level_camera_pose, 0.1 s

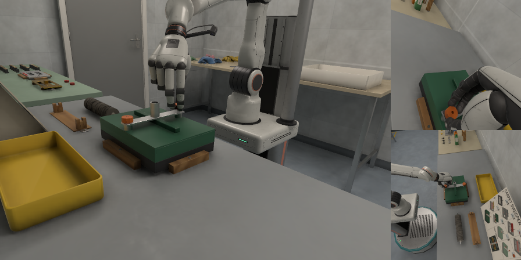R -46 204 772, 0 100 0, -12 0 -99, 20, tips 22 47 176, 34 89 178, 9 87 177, -15 61 80, -31 59 72. Camera 1145, 1 35 93, 100 -4 0
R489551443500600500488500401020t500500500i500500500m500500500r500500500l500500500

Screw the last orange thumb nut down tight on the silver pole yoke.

R489551443500600500500500400006t501510497i499492498m500498499l501500501
